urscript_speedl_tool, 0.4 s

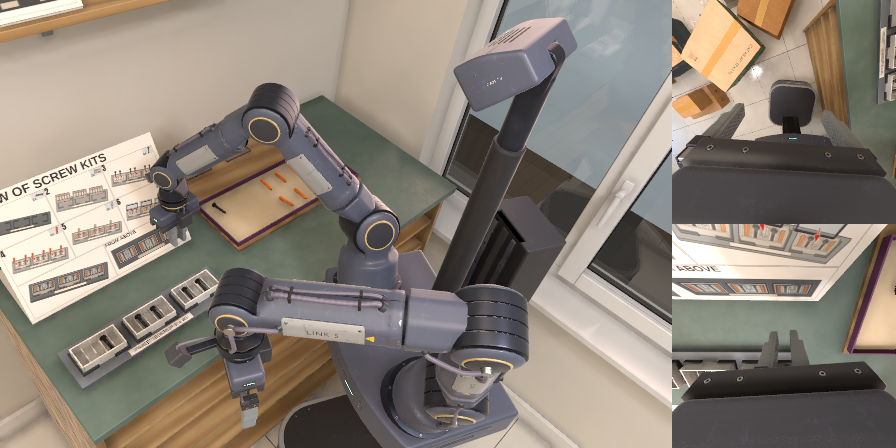R -257 1053 935, 0 100 0, 63 0 77, 16. L -46 816 428, 0 100 0, -35 0 94, 110. Base. Camera 1135, 9 71 70, 99 -13 0

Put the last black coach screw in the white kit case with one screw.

speedl(in_tool([0.066, 0.224, 0.002, 0.00, 0.00, -0.09]), a=5) # right
rq_move(219) # right
speedl(in_tool([0.000, 0.000, 0.000, 0.00, 0.00, 0.00]), a=5) # left
rq_move(0) # left
set_base([0.000, 0.000, 0.000])
